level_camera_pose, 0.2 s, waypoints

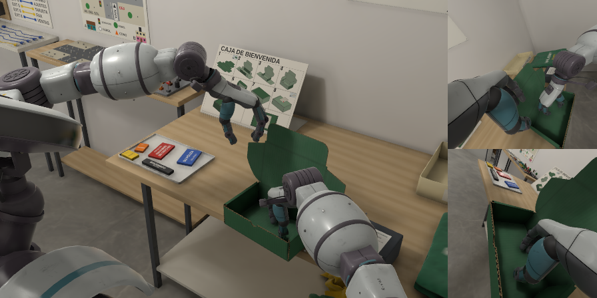R 148 874 999, 2 100 0, -16 0 99, 48, tips 21 23 154, 29 91 155, 6 92 154. L 49 624 1084, 10 99 -11, -99 8 -15, 41, tips 21 -27 153, 30 -89 155, 6 -89 155. Base. Camera 898, -1 52 85, 100 1 0
R537719500502600500484500599048t500500500i500500500m500500500 L512656521510599489401508485041t500500500i500500500m500500500 B500500500

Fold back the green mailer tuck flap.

R537722499502600501484500599052t503496500i500500501 L515650520514598488409508460044t500502500i500499500m500499500
